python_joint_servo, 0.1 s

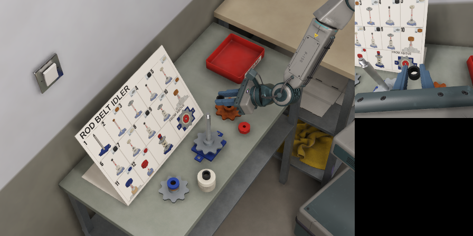R joints -16 34 46 125 -136 53 -42, 466 429 148, 78 45 -43, 50 -87 0, 23. Torso joints 454. Camera -399 1219 1621, 49 -35 -80, -64 -76 -6
arm.servo_j([-0.284, 0.590, 0.810, 2.184, -2.377, 0.926, -0.740])
arm.gripper.move(0.023)
torso.move(0.454)

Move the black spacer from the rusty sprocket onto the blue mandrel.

arm.servo_j([-0.333, 0.551, 0.845, 2.102, -2.264, 0.861, -0.854])
arm.gripper.move(0.018)
